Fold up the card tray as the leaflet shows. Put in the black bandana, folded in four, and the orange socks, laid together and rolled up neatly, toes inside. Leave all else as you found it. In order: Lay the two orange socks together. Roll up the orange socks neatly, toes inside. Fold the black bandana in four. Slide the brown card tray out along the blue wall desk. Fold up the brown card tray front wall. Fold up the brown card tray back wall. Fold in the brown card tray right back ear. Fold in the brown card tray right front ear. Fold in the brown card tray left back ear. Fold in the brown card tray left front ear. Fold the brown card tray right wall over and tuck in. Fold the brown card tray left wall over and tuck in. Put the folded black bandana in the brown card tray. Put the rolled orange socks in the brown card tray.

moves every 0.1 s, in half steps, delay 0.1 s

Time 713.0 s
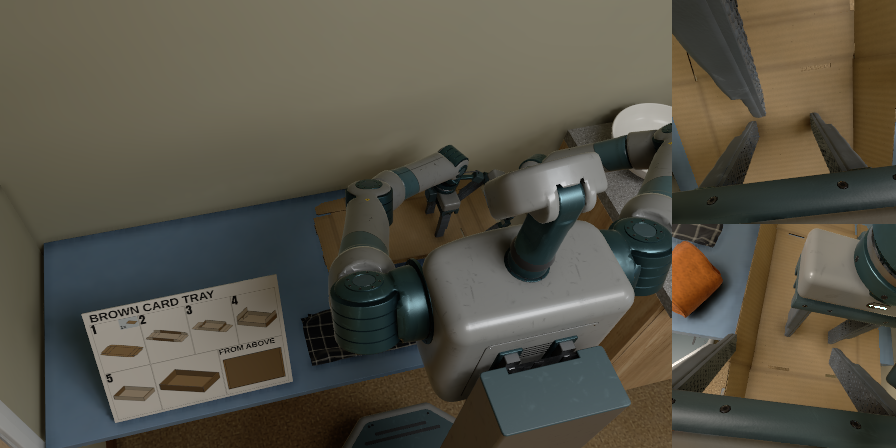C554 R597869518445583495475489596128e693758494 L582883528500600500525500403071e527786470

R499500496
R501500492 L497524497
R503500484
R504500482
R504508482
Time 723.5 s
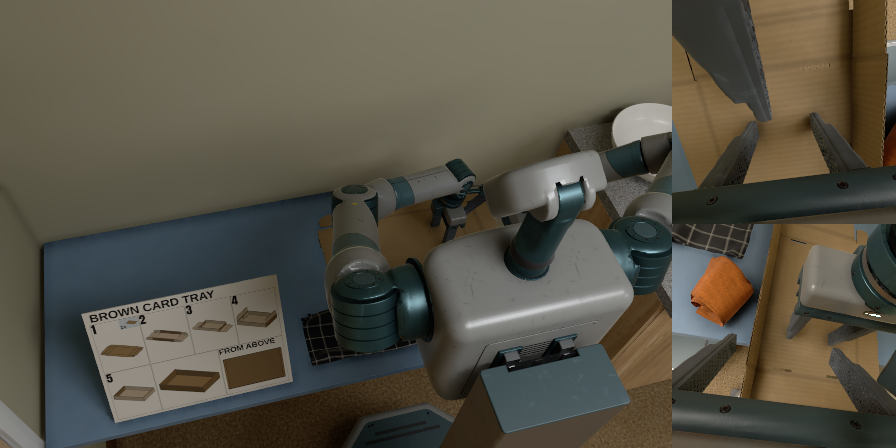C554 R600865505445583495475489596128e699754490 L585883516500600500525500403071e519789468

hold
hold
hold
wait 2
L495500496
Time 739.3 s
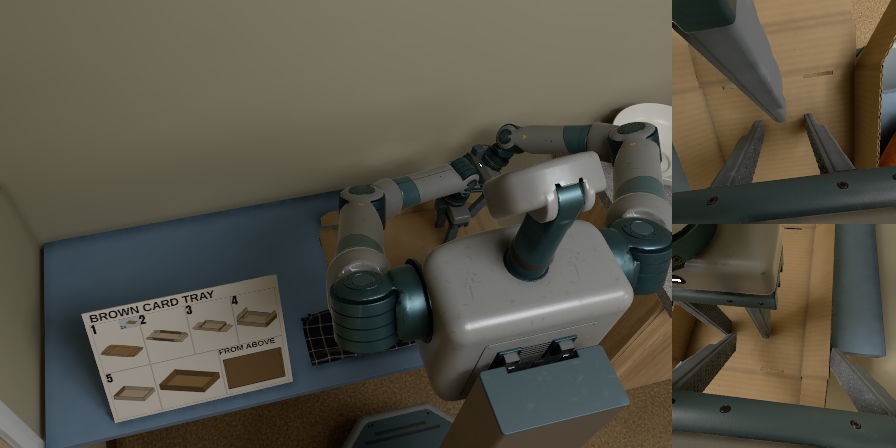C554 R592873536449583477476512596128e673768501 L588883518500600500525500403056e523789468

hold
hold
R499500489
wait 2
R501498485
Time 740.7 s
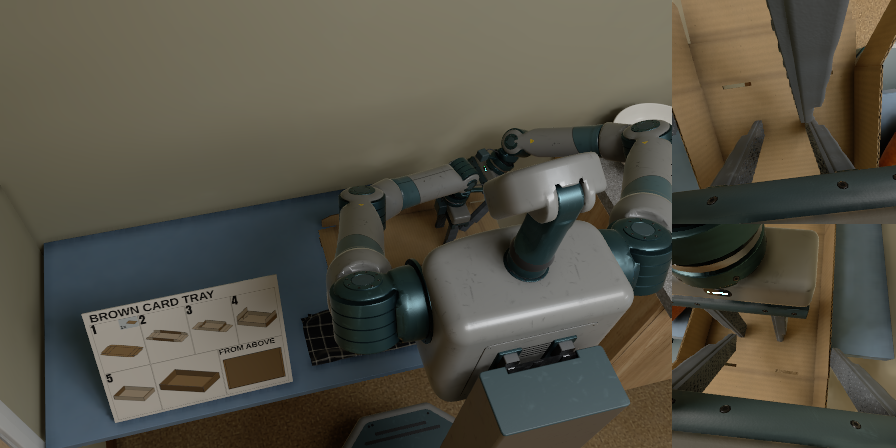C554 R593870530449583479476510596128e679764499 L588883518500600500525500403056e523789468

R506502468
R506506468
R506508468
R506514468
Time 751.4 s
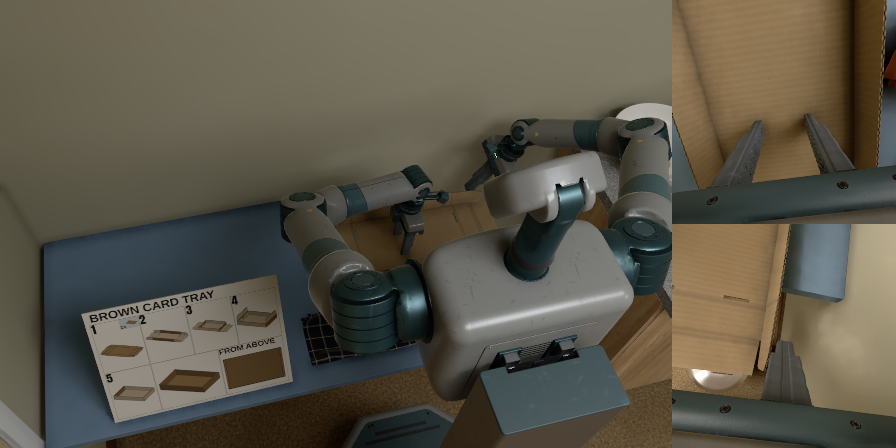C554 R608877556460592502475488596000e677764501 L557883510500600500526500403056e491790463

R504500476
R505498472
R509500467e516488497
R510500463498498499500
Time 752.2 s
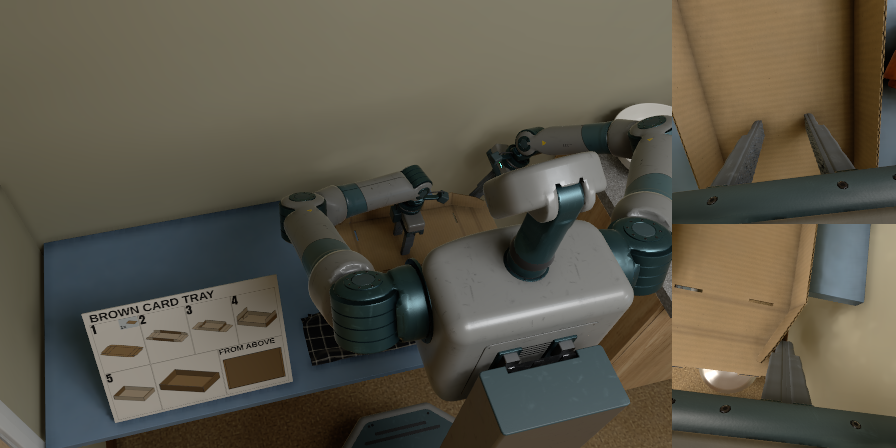C554 R611877546461592500475490596000e683760499 L557883510500600500526500403056e491790463

R486498460494500498500
R479498461494500498500
R474500464494500498500
R470500469494500498500
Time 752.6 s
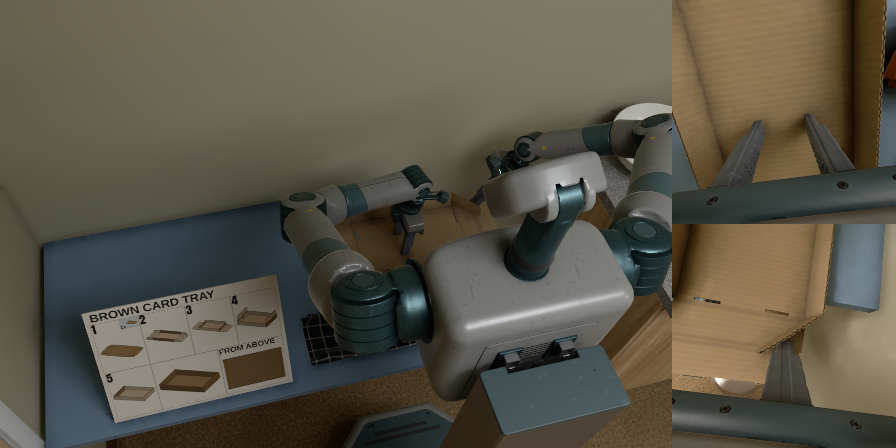C554 R609877539462592497475493597000e683759499 L557883510500600500526500403056e491790463

R467498472494500498500
R465498478494500498500
R462498481494498500500
R461498485492498499500
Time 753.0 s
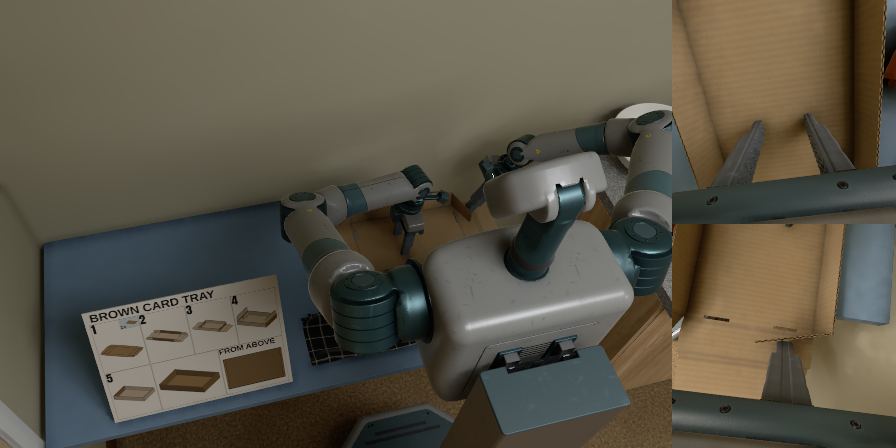C554 R604877535463593495475496597000e681758501 L557883510500600500526500403056e491790463

R459498489
R458498494496500499500
R458500499
R460500506
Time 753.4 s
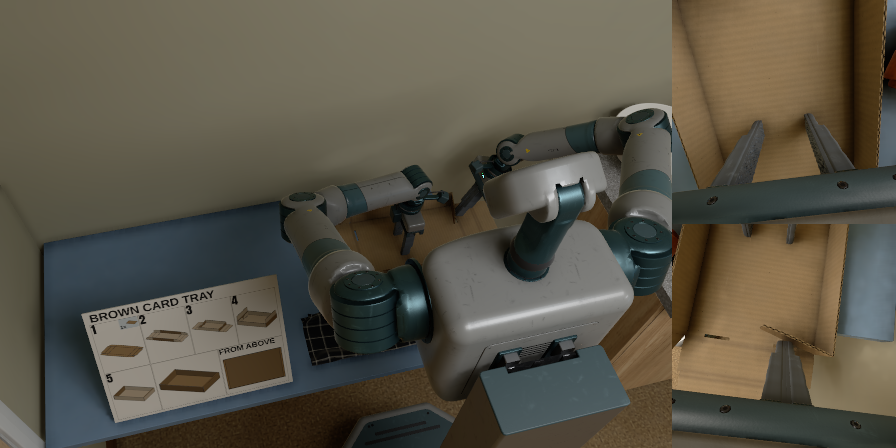C554 R597877533463593491474500597000e674759503 L557883510500600500526500403056e491790463

R463498511
R468498513
R473498512
R481498513
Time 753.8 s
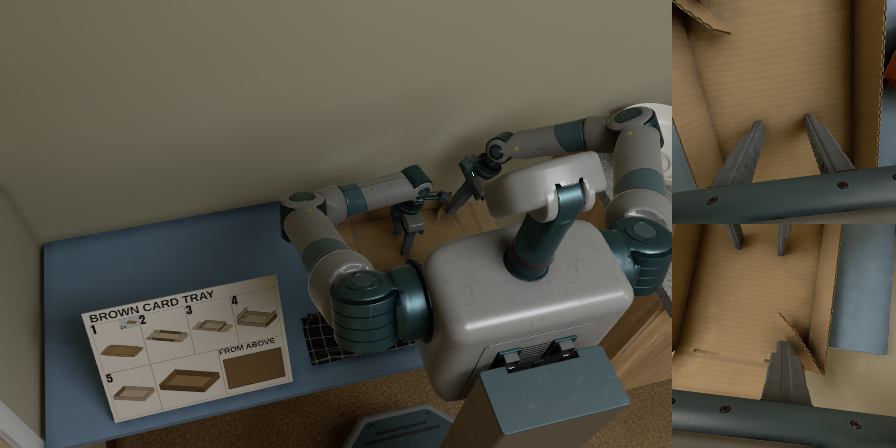C554 R591877535463593490475500597000e670761505 L557883510500600500526500403056e491790463

hold
hold
hold
R498500499
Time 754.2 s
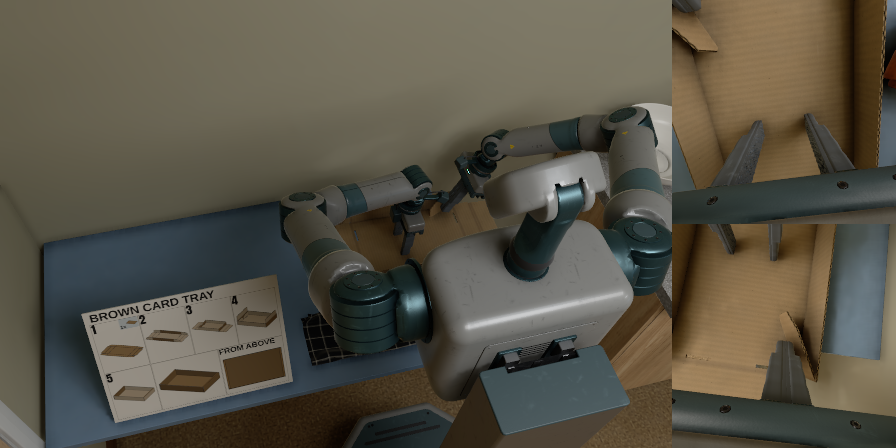C554 R589877536463593491475500597000e668761505 L557883510500600500526500403056e491790463

hold
hold
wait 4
R497500501
R496500505
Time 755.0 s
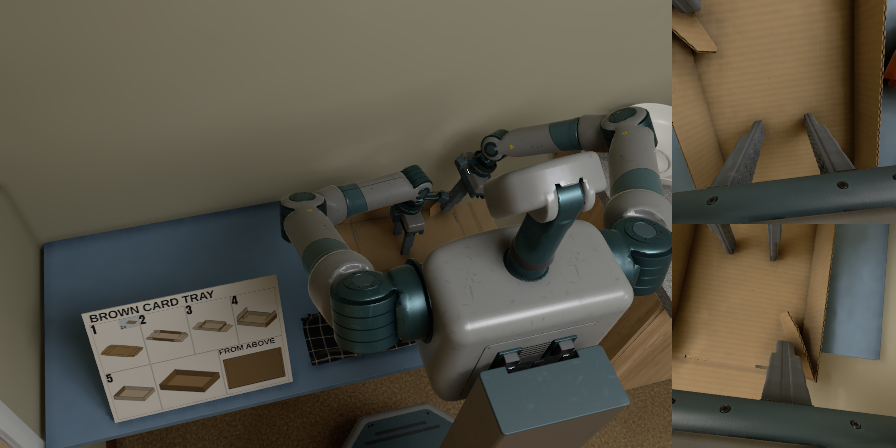C554 R589877537463593491475500597000e668761505 L557883510500600500526500403056e491790463

R495500509
R494498511
R496498507
hold
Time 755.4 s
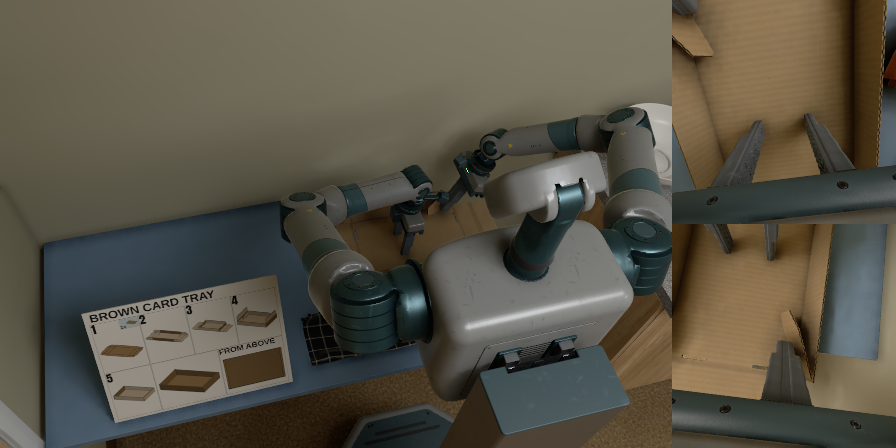C554 R588877538463593490474500597000e667762505 L557883510500600500526500403056e491790463

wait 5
R498498499
hold
hold
R503496492e499492502
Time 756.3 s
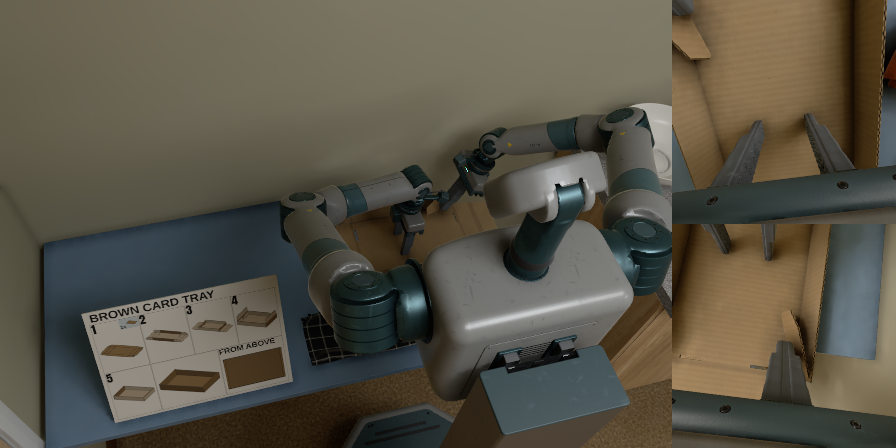C554 R588877538463593491475500597000e667762505 L557883510500600500526500403056e491790463

R509492484
R521488475
R530484472
R539480477
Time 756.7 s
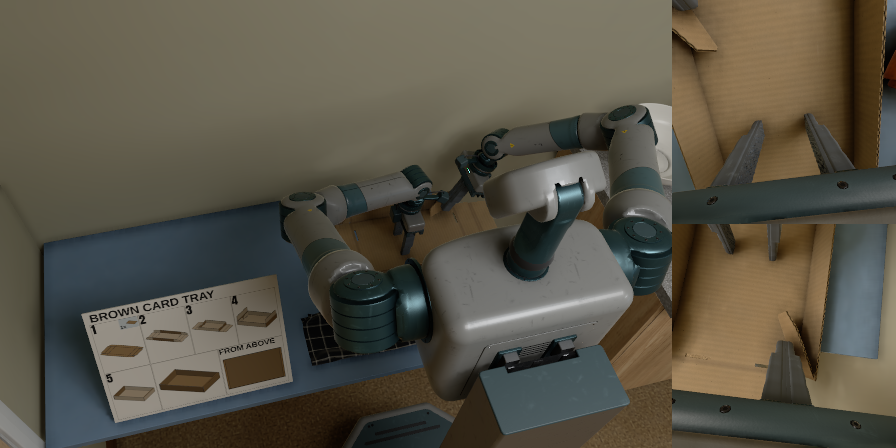C554 R590876536463593491475500597000e669759505 L557883510500600500526500403056e491790463

R547476484
R552472490
R555468493
R552466494
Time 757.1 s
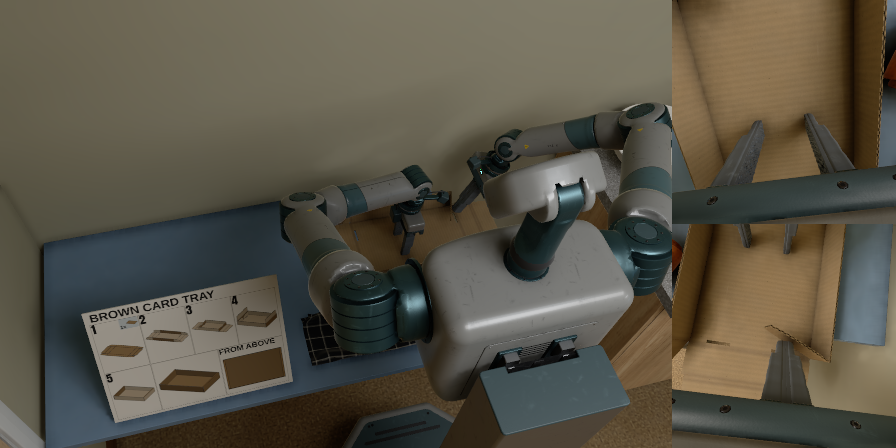C554 R597872533463593491475499597000e677755503 L557883510500600500526500403056e491790463

R549466491
R543470478501500498500
R535476463
R527484450499500496500
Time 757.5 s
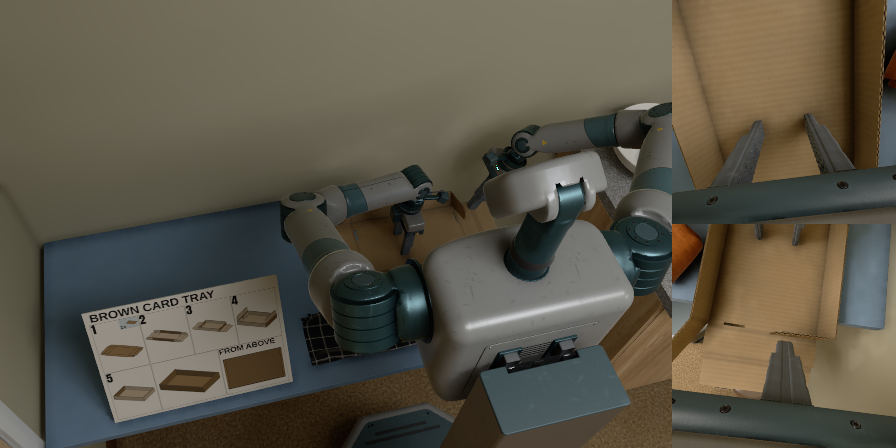C554 R606867532463593491475499597000e686751500 L557883510500600500526500403056e491790463

R521490442500500494500
R518494440
R516496438500500494500e529496482
R516496438
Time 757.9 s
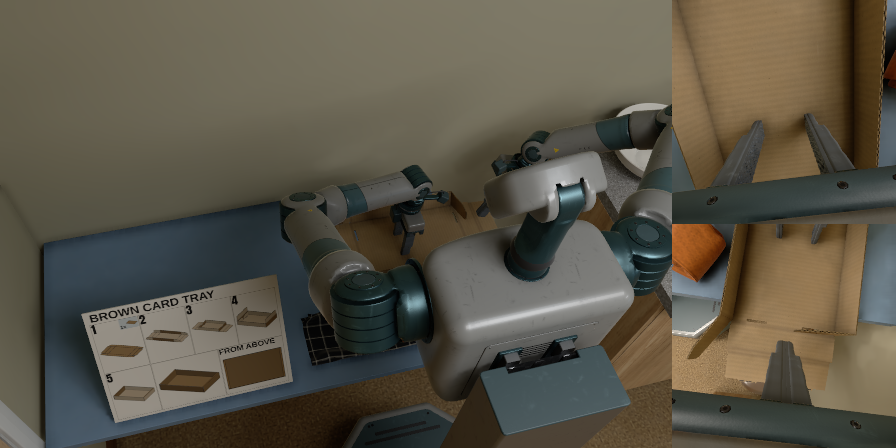C554 R611865523466594492475499597000e691747497 L557883510500600500526500403056e491790463

R516498438499500496500
R516498438501500496500e528508478
R514500437502500494500e529514476
R512500437e527518475
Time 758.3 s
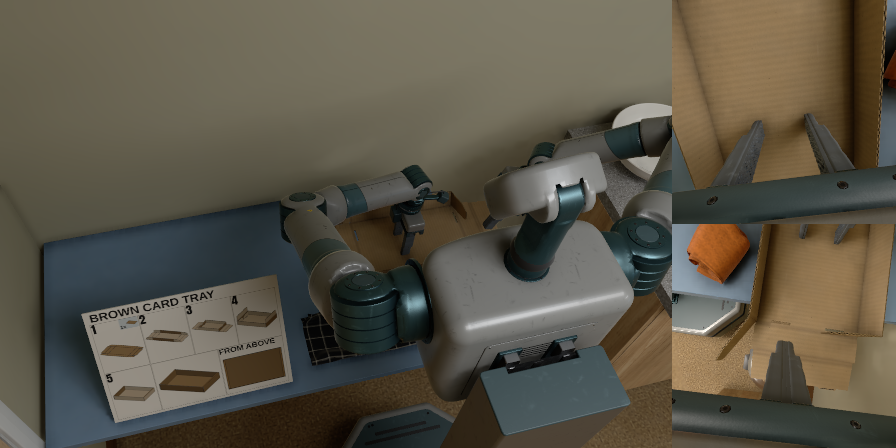C554 R614864513468595492475499597000e697747493 L557883510500600500526500403056e491790463

R511502436500500494500
R508502437
R507506435500498494500
R504506436
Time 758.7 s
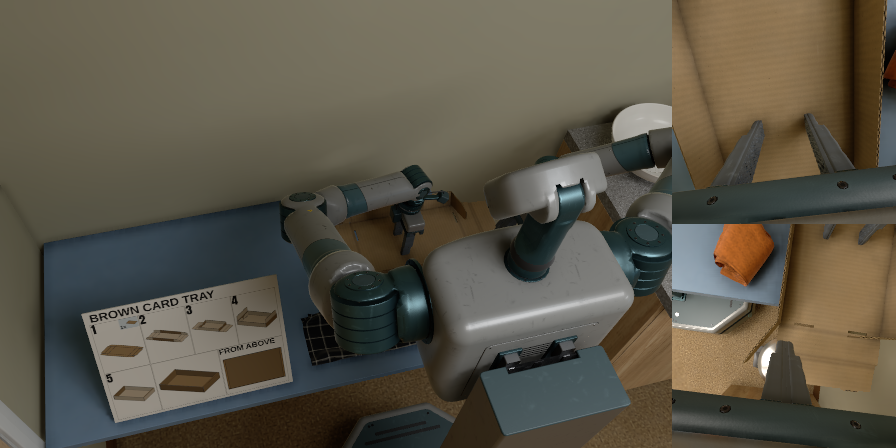C554 R617865501472596493475500597000e702750489 L557883510500600500526500403056e491790463

R502508437502500494500
R500508441
R497508446501500496500
R498508455499500496500e496512501
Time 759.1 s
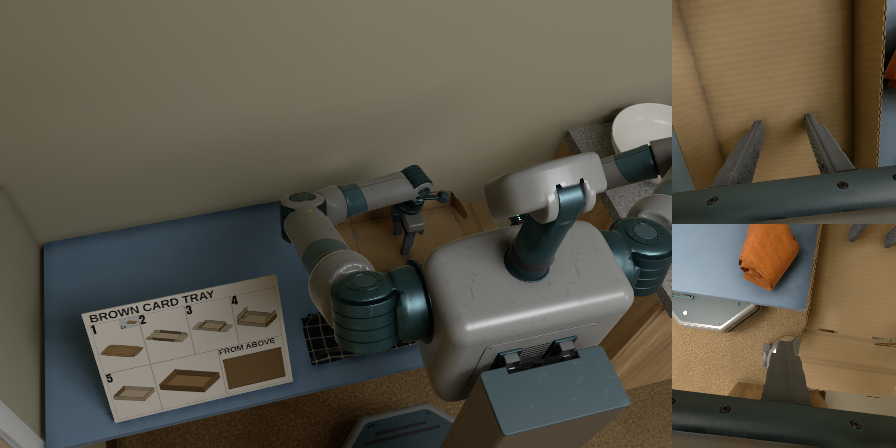C554 R618866490474596494475499597000e704753487 L557883510500600500526500403056e491790463

R497506465
R497502478
hold
hold
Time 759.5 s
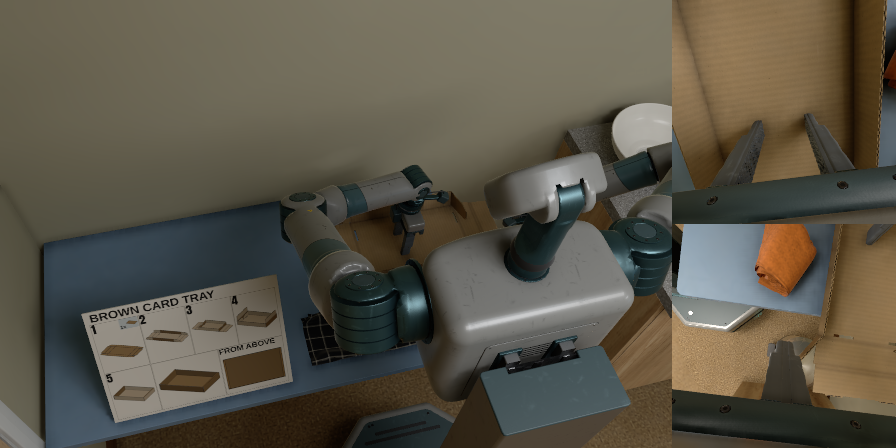C554 R617867485476597494475500597000e704754487 L557883510500600500526500403056e491790463

hold
R500512500
R500524500
R499534497
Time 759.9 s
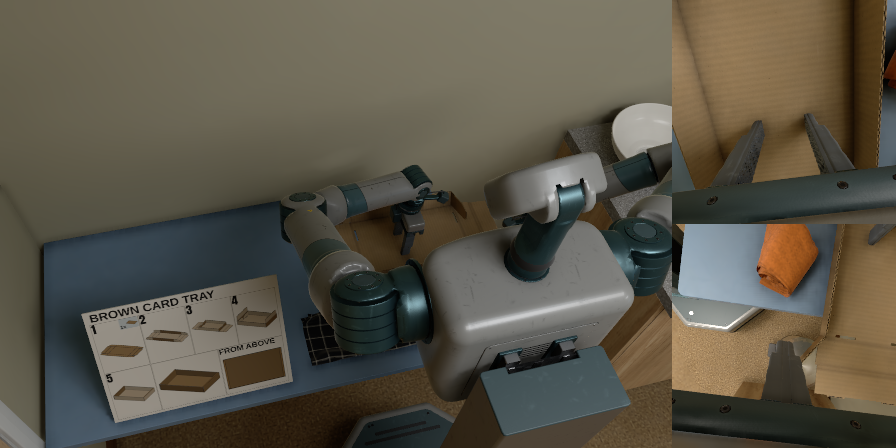C554 R617869484476597494475500597000e703755487 L557883510500600500526500403056e491790463

R498536499
R498536499
R498534499
R498522499
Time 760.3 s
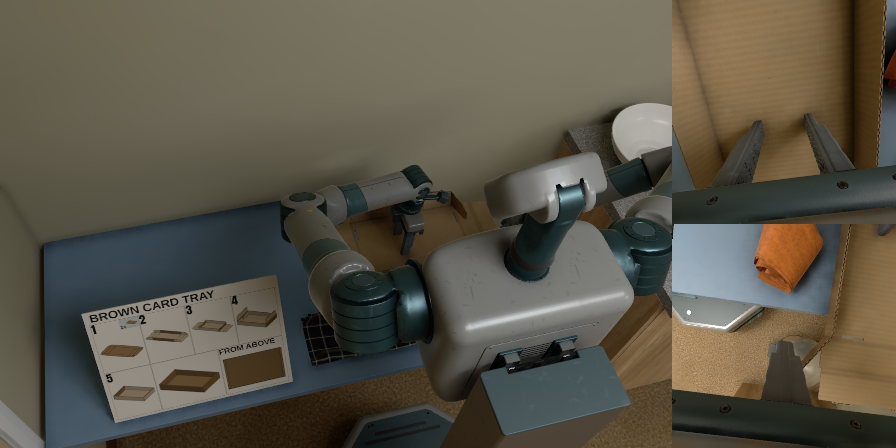C554 R617875485476597494475500597000e702758487 L557883510500600500526500403056e491790463

hold
hold
hold
R501500503
R504502508
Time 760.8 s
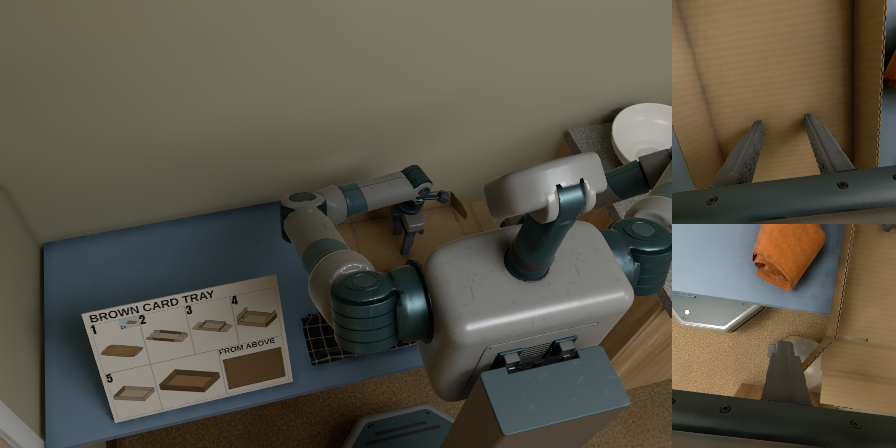C554 R617877485476597494475500597000e701760487 L557883510500600500526500403056e491790463

R506504515
R508504521e495488509
R510502527
R511500529
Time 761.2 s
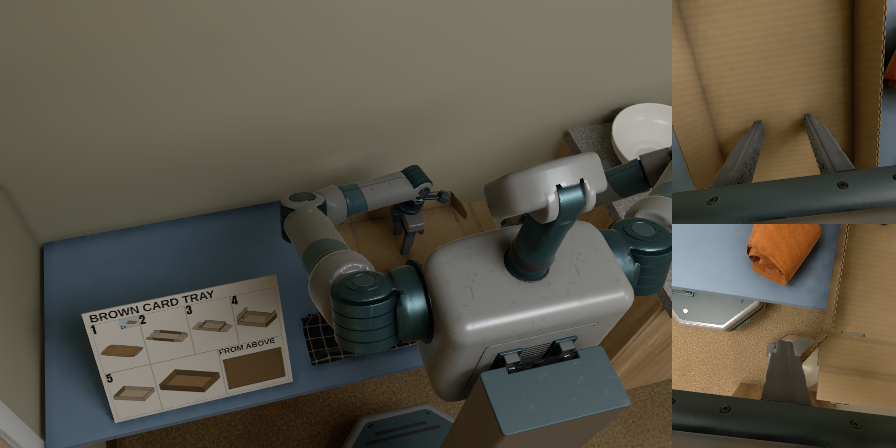C554 R619877487476597494475500597000e701760487 L557883510500600500526500403056e491790463

R513498530
R515498530
R513498530
R511500531e503498499
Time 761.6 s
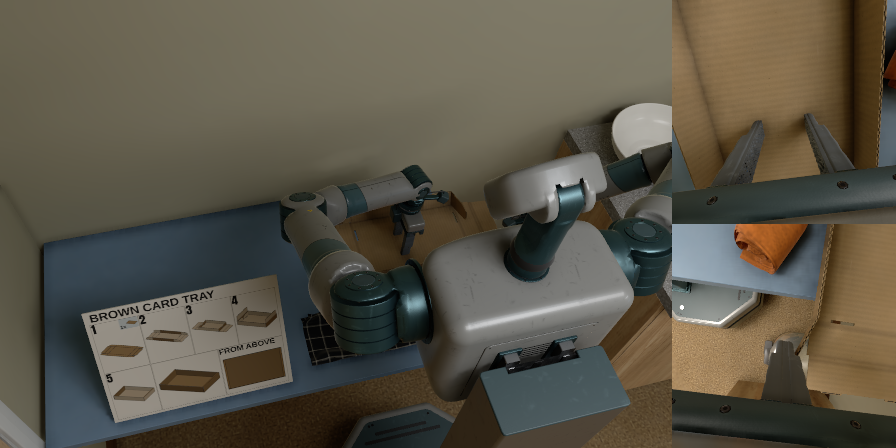C554 R621877493476597494475500597000e701757488 L557883510500600500526500403056e491790463

R505500531e503504497
R502500532501500503500e501506496
R498498531501500504500e500500500
R497498528e497500503
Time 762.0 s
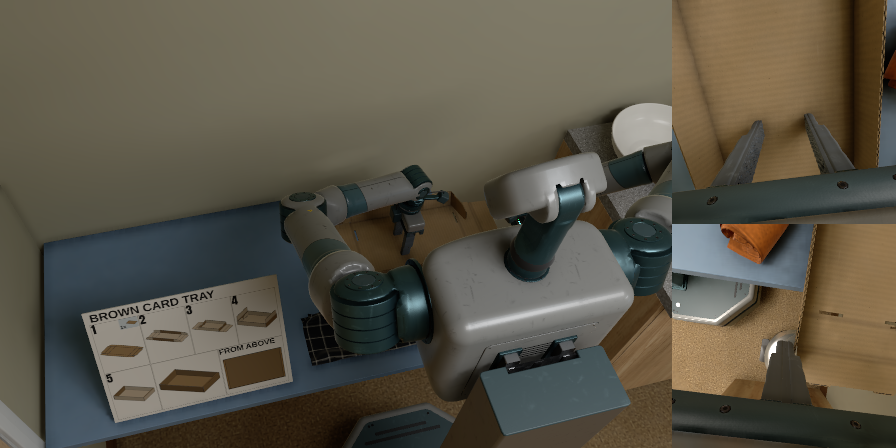C554 R622878498475597494475500597000e702757488 L557883510500600500526500403056e491790463

R494498523499500504500
R494498517
R496498511
hold
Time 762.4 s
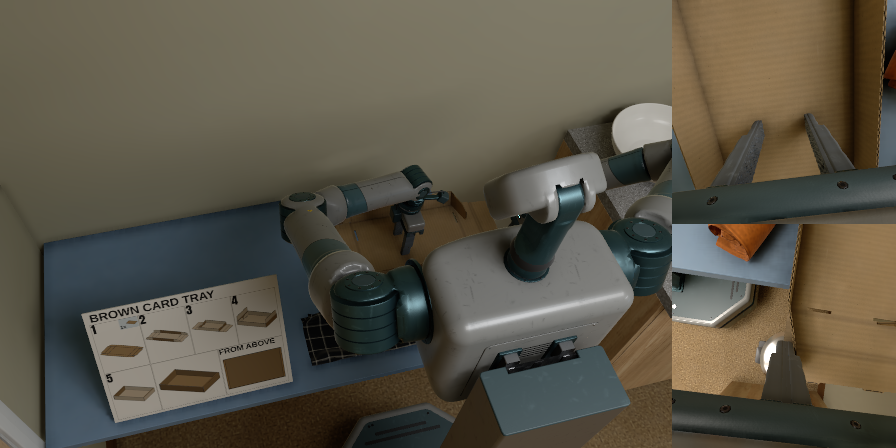C554 R622877502473596493475500597000e701757488 L557883510500600500526500403056e491790463

hold
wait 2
R499500497
R497500501
R496500505499500502500
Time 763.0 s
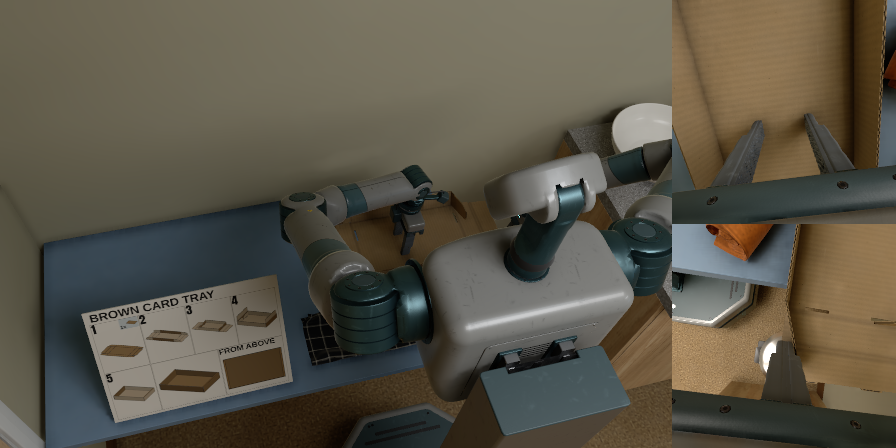C554 R622877503473596493475500597000e701757488 L557883510500600500526500403056e491790463

R491500514
R486498518501500504500
R478498522501500504500
R473498525499500504500
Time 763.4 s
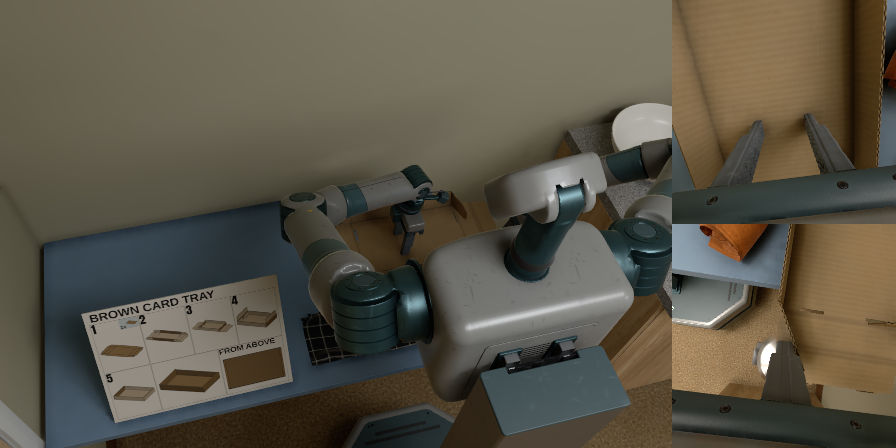C554 R620878505471596493475500597000e700757489 L557883510500600500526500403056e491790463

R469498523499500504500
R463498522498500506500
R463498517
R461500510500500506500
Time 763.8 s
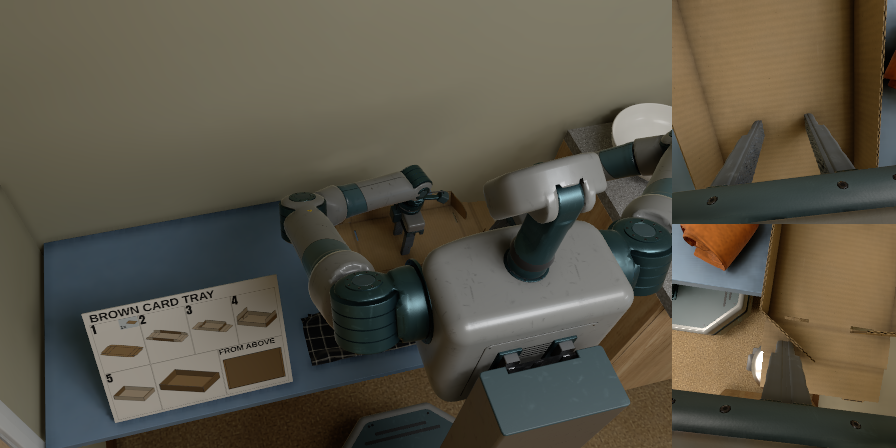C554 R615877509469595492475500597000e697758491 L557883510500600500526500403056e491790463

R458500505500500506500
R458500501500500506500e477508513
R457498496498500506500e474506515
R458498493498500506500
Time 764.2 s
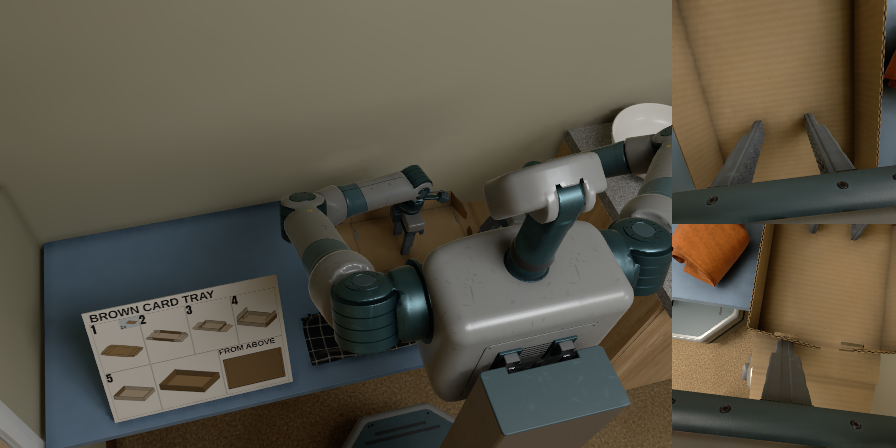C554 R608878510465593491475500597000e693760493 L557883510500600500526500403056e491790463

R459498489
R462498481
R463498477
R470498471
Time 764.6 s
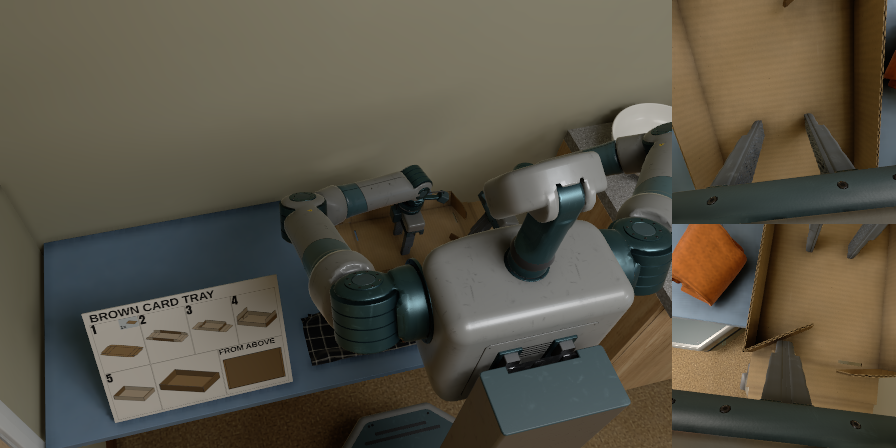C554 R601877507464593490475500597000e689761495 L557883510500600500526500403056e491790463

R474498470
R481498468
R487500470
R494500473
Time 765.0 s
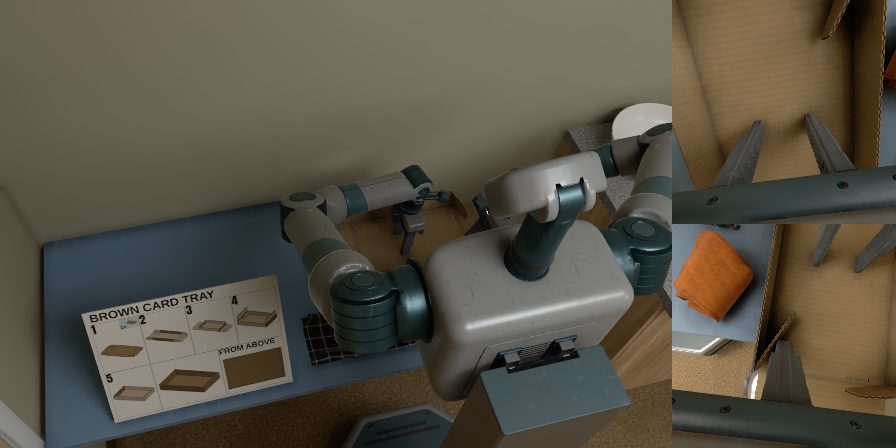C554 R597877503464593491475500597000e688762496 L557883510500600500526500403056e491790463

R496500480
hold
hold
R499498497
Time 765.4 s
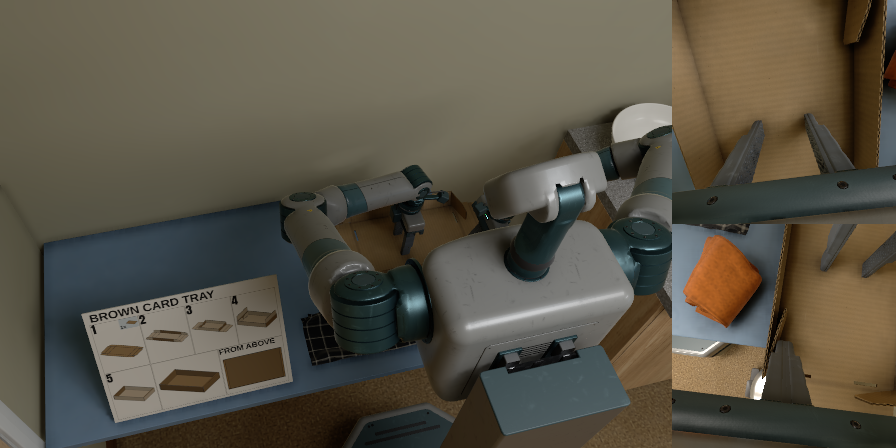C554 R597877500464593491475500597000e688763495 L557883510500600500526500403056e491790463

hold
hold
hold
R498500506
R498500514
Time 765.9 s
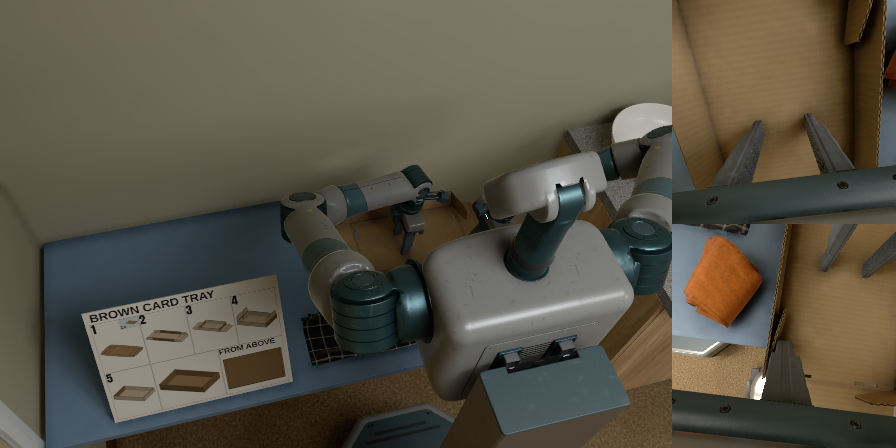C554 R597877500463593491475500597000e688763495 L557883510500600500526500403056e491790463

R496498526
R493498535e480492515
R490498543e478492516
R489500545e475492517
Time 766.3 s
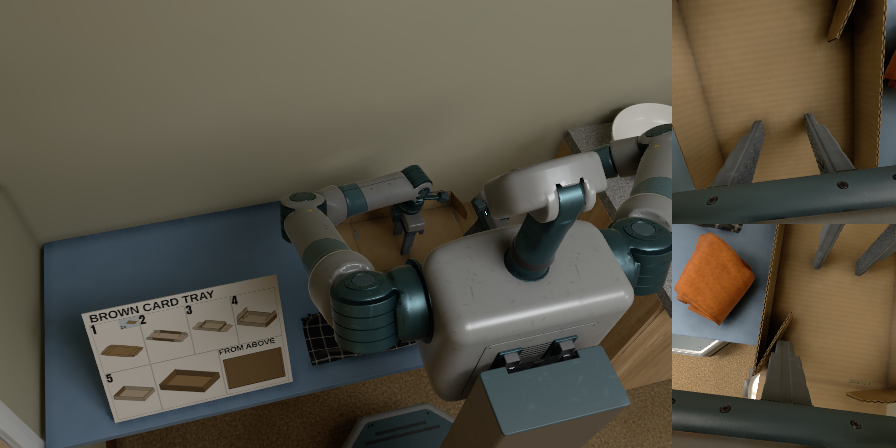C554 R597877504463593490475500597000e687763496 L557883510500600500526500403056e491790463

R486498544
R480498542
R475498538
R470498534
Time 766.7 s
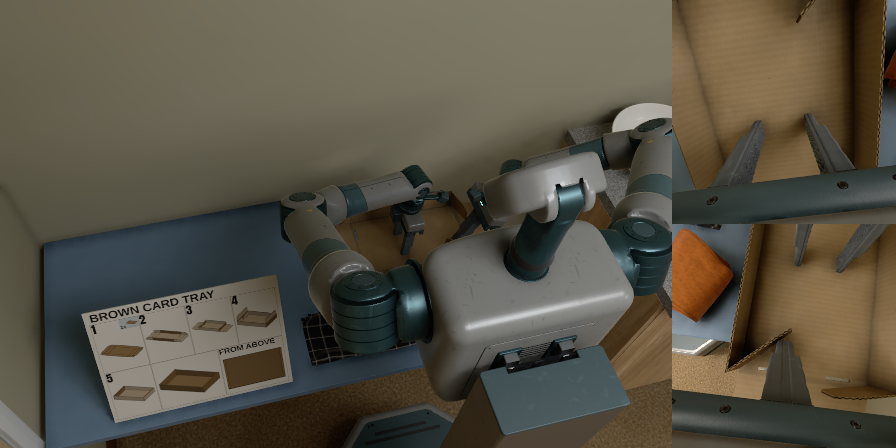C554 R594877512463593490474500597000e682762499 L557883510500600500526500403056e491790463

R464500526
R460500518
R463500509
R472500503
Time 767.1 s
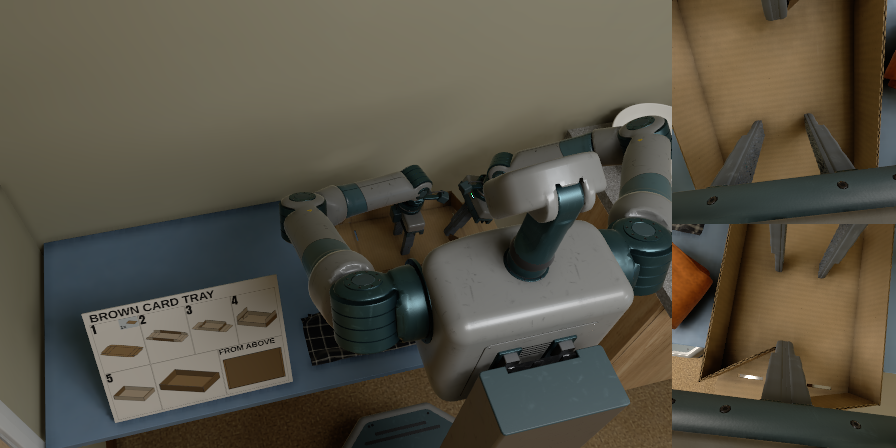C554 R589877517463593490474500597000e677763501 L557883510500600500526500403056e491790463

R484500499
hold
hold
hold
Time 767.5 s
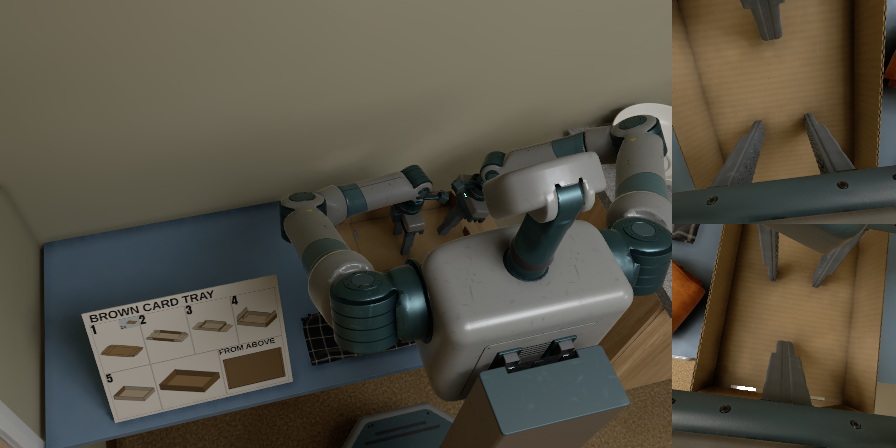C554 R585878517464593490475500597000e674764502 L557883510500600500526500403056e491790463

hold
R498498499
hold
R498500499500500500540
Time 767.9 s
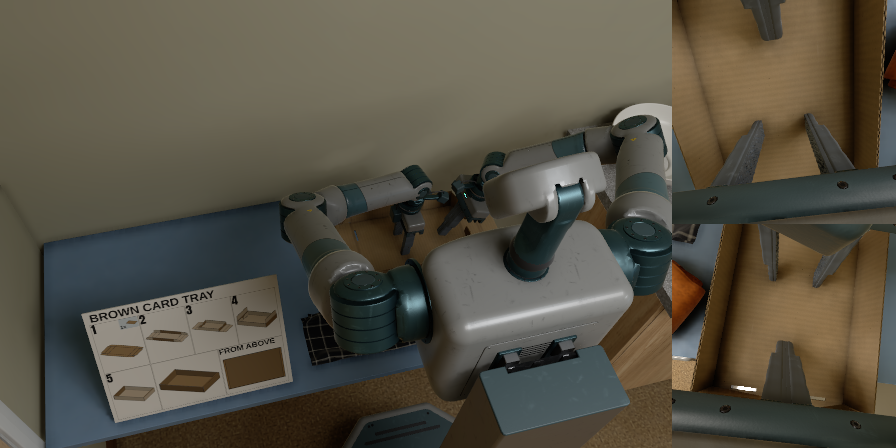C554 R585878517463593490475500597000e674764502 L557883510500600500526500403056e491790463

R498502499500500500540
R498506499500500500540
R496508499500500500520
R496510499
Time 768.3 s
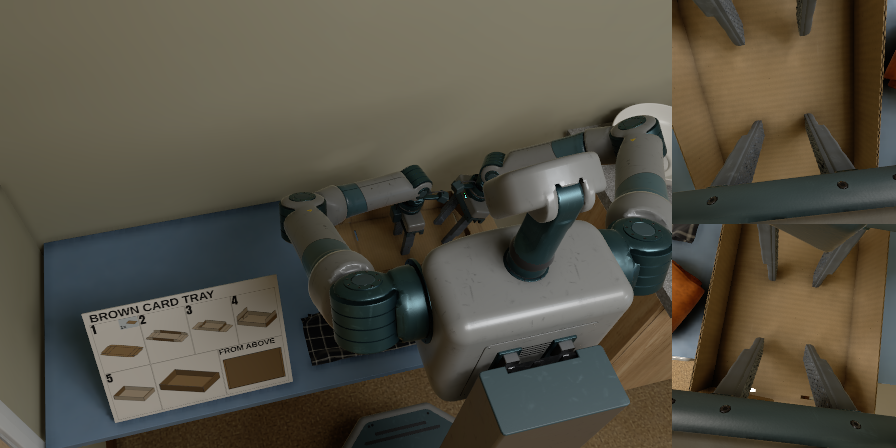C554 R585878517463593490475500597061e674764502 L557883510500600500526500403056e491790463

R495512496
R495512496
R497510497
hold
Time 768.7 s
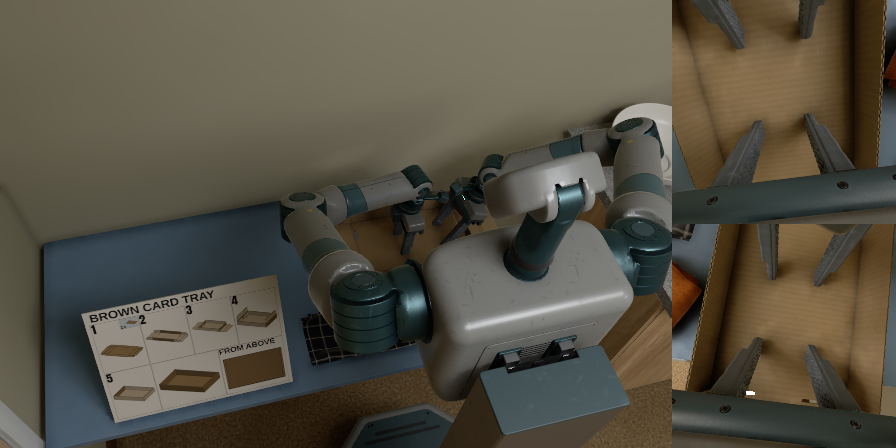C554 R584881517463593490474500597060e673766502 L557883510500600500526500403056e491790463

R498502499
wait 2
R498502499
R498506499
R498510499
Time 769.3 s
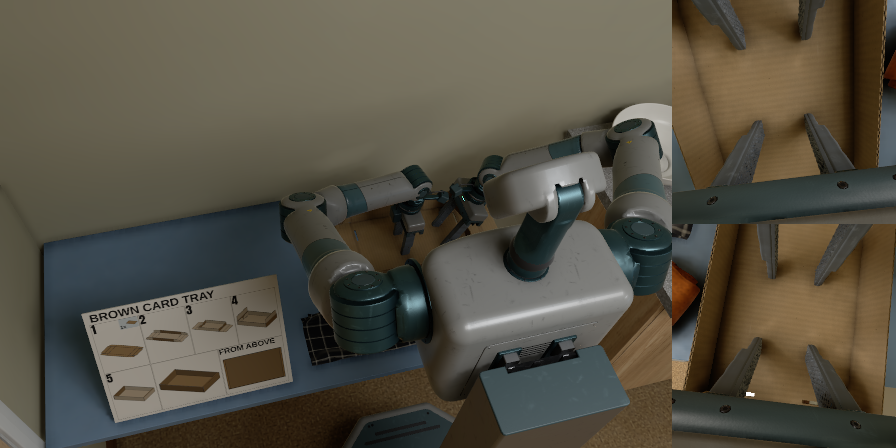C554 R584881517463593490475500597060e672767502 L557883510500600500526500403056e491790463

R499510497
R499512497
hold
L497518497
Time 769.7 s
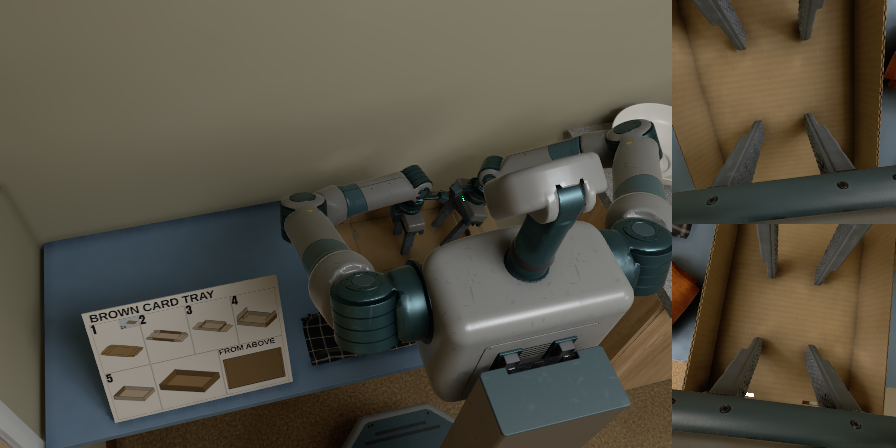C554 R584881517463592490475500597060e672767502 L557883510500600500526500403056e491790463

hold
R499514497
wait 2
L496498499500500500500
L493494496
R499512497 L491484495
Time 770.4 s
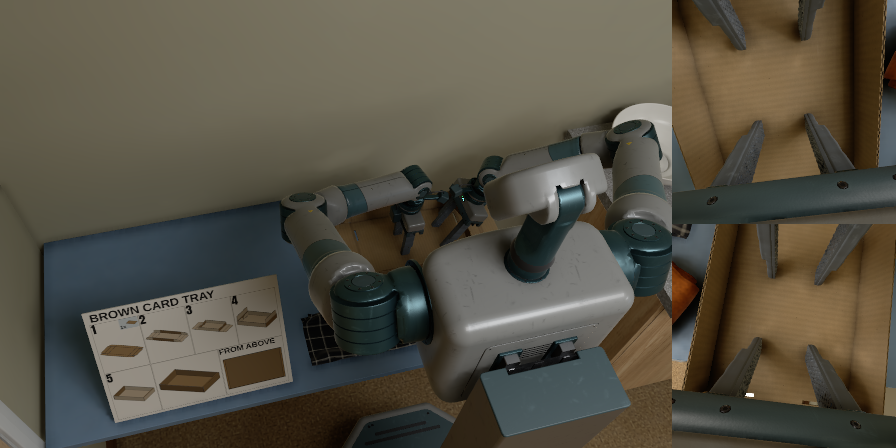C554 R584881517463592490475500597060e672767502 L557883510500600500526500403056e491790463

L493474496
L494476498
R499510497
hold
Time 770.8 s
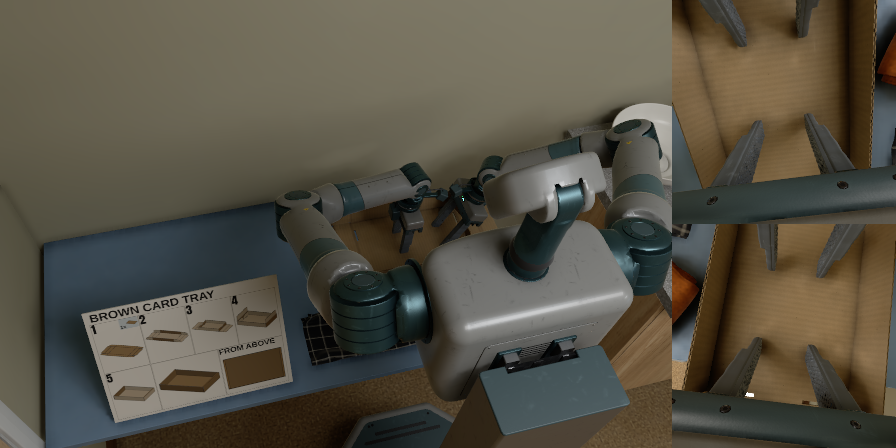C554 R584881517463593490475500597060e672767502 L556879510500600500526500403056e489789464

hold
R499512497
hold
L496496499502500501460
L490490499502500501460
L481480500502500501460
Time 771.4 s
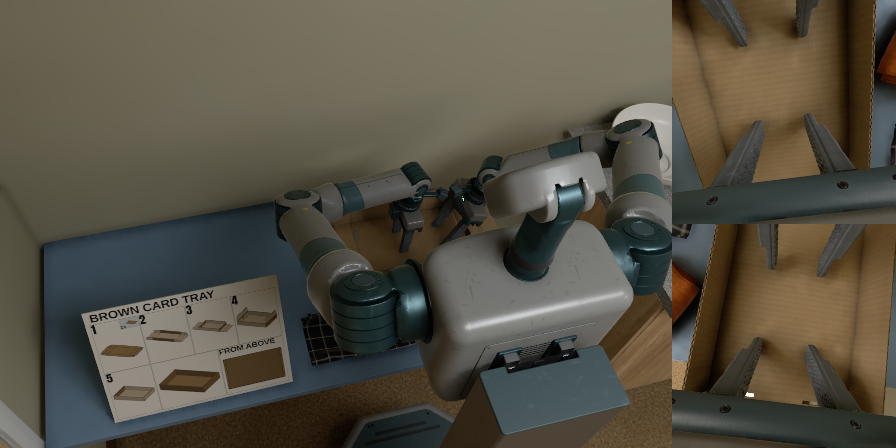C554 R584881517463592490475500597060e672767502 L556879510500600500526500403048e489789464

L472474501502500501483
L465468503
L456466505502500501500
L451466507504500499500
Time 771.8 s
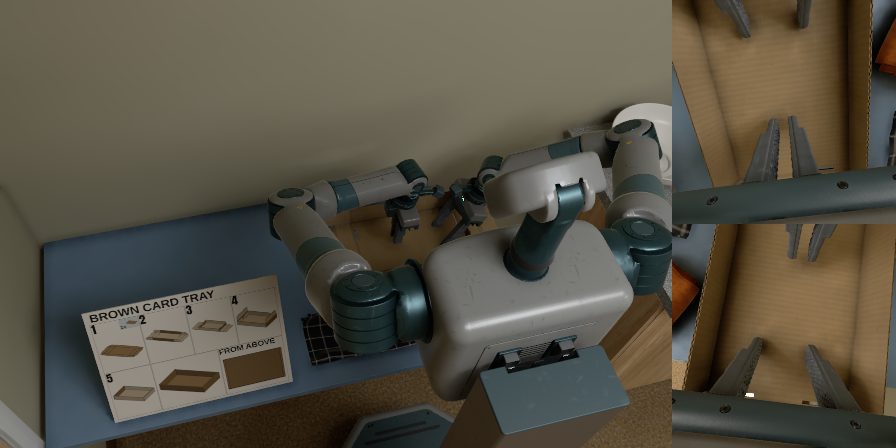C554 R584881517463592490475500597060e672767502 L552875510499600501526502403000e484787463

L448470510
L448474512504500501500
L444480515504500501500
L444484517
